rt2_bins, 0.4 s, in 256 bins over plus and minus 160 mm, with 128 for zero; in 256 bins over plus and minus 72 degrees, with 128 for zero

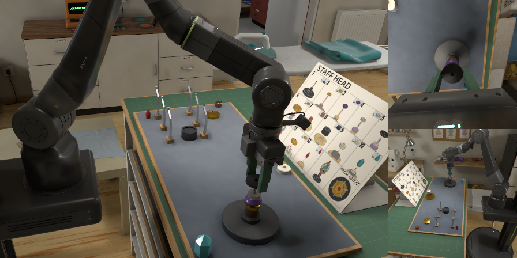R 514 -299 1015, 0 0 -100, 0 -100 0, 48. Base. Camera 146 -908 1539, 28 82 -50, 95 -30 4

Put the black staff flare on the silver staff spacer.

0 128 128 122 128 128 128 165 128 128 128
